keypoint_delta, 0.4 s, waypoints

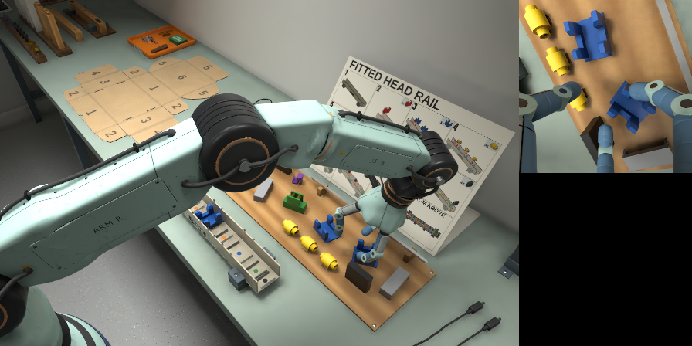R 188 695 554, -33 94 10, 89 34 -30, 58, tips 0 -38 147, 32 19 146, -32 19 146. Base. Camera 752, -1 67 74, 100 2 0

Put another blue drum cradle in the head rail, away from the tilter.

R500518501505503498498499501t500500499i500500500m500500500 B500500500
